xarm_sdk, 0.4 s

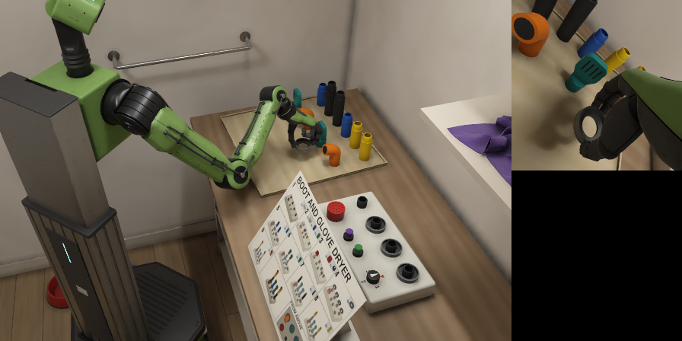R 539 -415 77, -12 -12 -99, 75 -66 -1, 52, tips 16 13 124, 24 79 125, 6 79 125, -10 41 58. Base. Camera -720 -998 1187, 63 39 -67, 51 -86 -2
arm.set_servo_cartesian([539.0, -415.5, 77.4, -179.4, 9.8, 48.8])
arm.set_gripper_position(456)
arm.move_thumb(15.6, 12.7, 124.2)
arm.move_index(23.7, 79.2, 125.0)
arm.move_middle(6.4, 79.2, 124.9)
arm.move_ring(-9.8, 40.6, 57.9)
base.move(0.0, 0.0, 0.0)

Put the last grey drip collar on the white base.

arm.set_servo_cartesian([544.2, -425.1, 95.6, -180.6, 9.4, 47.1])
arm.set_gripper_position(326)
arm.move_thumb(16.3, 26.8, 122.5)
arm.move_index(22.9, 71.7, 124.2)
arm.move_middle(6.3, 70.6, 123.1)
arm.move_ring(-10.3, 42.5, 56.0)
